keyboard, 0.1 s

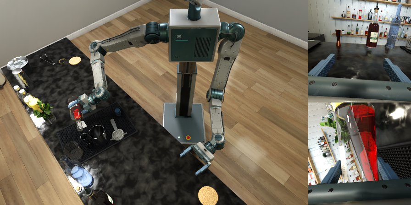R -555 1040 760, -89 39 -25, 42 91 -6, 76. L 122 1067 409, -81 0 -58, -58 0 81, 110. Camera 1168, -5 79 61, 100 6 0

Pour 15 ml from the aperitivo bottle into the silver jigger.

R> r3 s1 i1 j1 x10
